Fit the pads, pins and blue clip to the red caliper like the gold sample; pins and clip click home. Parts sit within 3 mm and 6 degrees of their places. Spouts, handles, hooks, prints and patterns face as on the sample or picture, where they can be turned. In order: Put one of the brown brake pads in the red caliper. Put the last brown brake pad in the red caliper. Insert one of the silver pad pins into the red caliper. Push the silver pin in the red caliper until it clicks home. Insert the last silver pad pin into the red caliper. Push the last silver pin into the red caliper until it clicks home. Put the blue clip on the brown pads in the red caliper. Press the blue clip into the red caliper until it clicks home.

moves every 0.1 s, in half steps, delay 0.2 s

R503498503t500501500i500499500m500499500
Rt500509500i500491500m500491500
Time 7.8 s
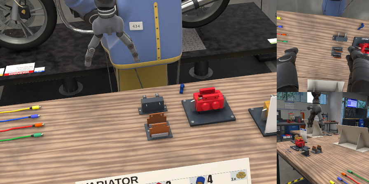C536 R468685560500600500598500518152t500408677i515590678m485590678e379589627

R504502502t500512500i500488500m500488500
R509512499500510500500t500511500i500489500m500489500
R516524498500524500500t500509499i500490499m500490499
R521534496500544500500t500507499i500489499m500489499
R526542494498566499500t500506500i500489500m500489500e499530461
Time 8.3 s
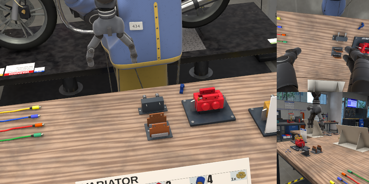C536 R469686560500600500599500515136t500420677i515578679m485578679e379590626

R528546495499582497500t500506500i500488500m500488500e498534458
R528548495499586497500t500507500i500488500m500488500e499536456
R528546495499584497500t500508500i500488500m500488500e499538456
R528546495499584497500t500508500i500495500m500495500e503538458
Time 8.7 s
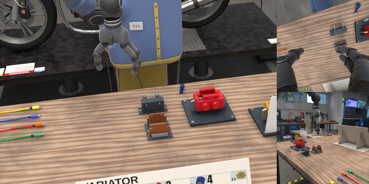C536 R473695558500600500596499471115t500428677i515565678m485565678e380595618

R529546493496586498500t500509500i500495500m500495500e505536458
R529548493496584498500t500509500e507536457
R528544495498572499500t500501500i500499500m500499500e510532461
R523538497499552497500t500505500i500493500m500493500e509526469
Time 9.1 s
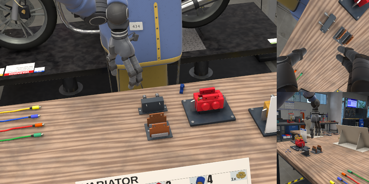C536 R479705556501600498561498421095t500437677i515556678m485556678e382602610

R516526498498530499500t500502500i500499500m500499500e505520478
R510512502498512499500t500504500e501514487
R506504502t500505500i500497500m500497500e499508493
Rt500502500i500501500m500501500
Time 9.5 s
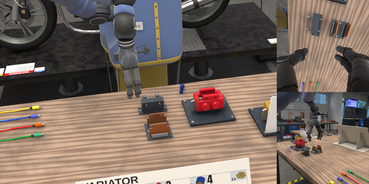C536 R484714555500600497524497403085t500443677i515551678m485551678e386607603

Rt500501500
hold
hold
hold
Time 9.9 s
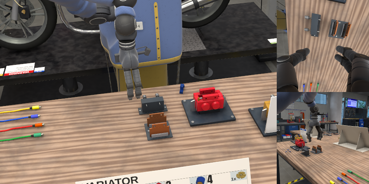C536 R484715555501600496524496403083t500446677i515552678m485552678e386607602

R503496503
R504494506
hold
hold
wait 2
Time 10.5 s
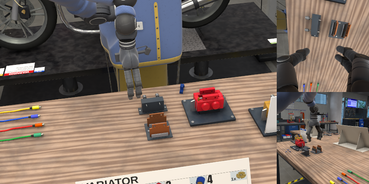C536 R484714555501600496524496403083t500446677i515552678m485552678e386606603

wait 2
R504498502t500508500i500492500m500492500
R506500500t500512500i500488500m500488500
R517504496t500512500i500488500m500488500
R528510490500502500500t500512500i500488500m500488500
R544518484500504500500t500512500i500488500m500488500
R554524480498506499500t500504499i500497499m500497499
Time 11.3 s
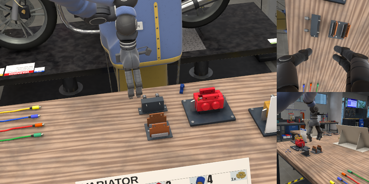C536 R486715554501600496524496403061t500458677i515541678m485541678e389607600

R562528476496508498500t500513497i500490498m500490498e553512466
R565530475496508500500t500502500i500499500m500499500
R561532478496508500500t500511498i500491499m500491499
R552536481496506498500t500498501i500500501m500500501
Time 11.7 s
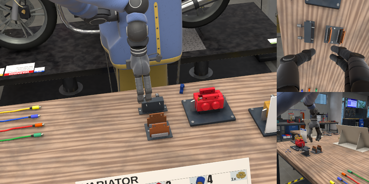C536 R496720550501600496520496402044t500466676i515533677m485533677e397609595

R535534484496504498500t500505499i500496499m500496499
R520528493t500495501i500502501m500502501e507542468
R511516500e494540474
R503508503t500496501
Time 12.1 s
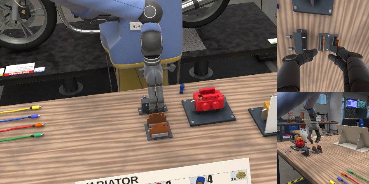C536 R507729544500600494515494401032t500473675i515528677m485528677e408614587

R503500503
hold
hold
hold
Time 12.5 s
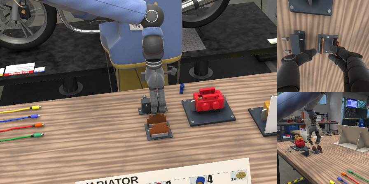C536 R507731544501600493515493401038t500469676i515529678m485529678e407617585

hold
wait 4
R501500503t500504500i500495500m500495500
R502506501
R502512501t500504500i500495500m500495500e492522488
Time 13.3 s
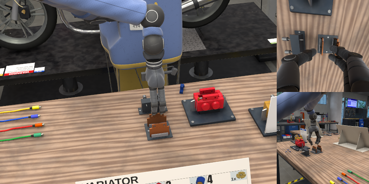C536 R507731544501600493515493401038t500469676i515529678m485529678e407617585

R502514501t500504500i500495500m500495500e489528485
R499518502500502500500t500504500i500495500m500495500e489530485
R501520503t500504500i500495500m500495500e492530483
R503520503t500504500i500495500m500495500e492530483
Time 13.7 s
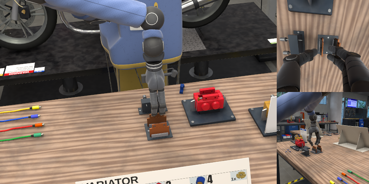C536 R507734544501600493515493401027t500474676i515523678m485523678e406621583

R503516503498500499500t500504500i500495500m500495500e493526486
R501512503t500504500i500495500m500495500e494522489
R501508503t500504500i500495500m500495500
Rt500504500i500495500m500495500
